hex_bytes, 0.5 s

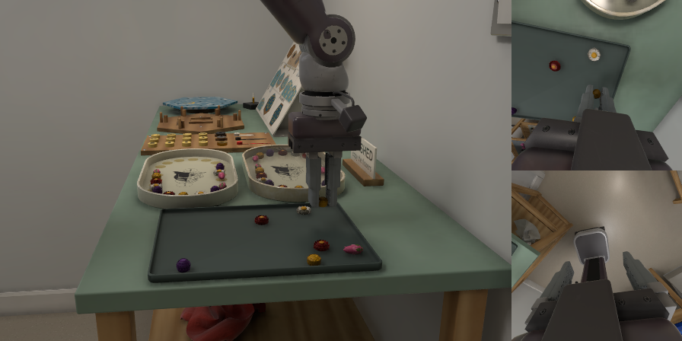R -295 70 246, 0 100 0, -45 0 -89, 94. L 96 251 711, 1 100 0, 99 -1 10, 15. Base. Camera 304, 0 28 96, 100 1 0

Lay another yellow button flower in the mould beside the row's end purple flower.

800800800800800800000D1B5D57E7800800800D95800800800
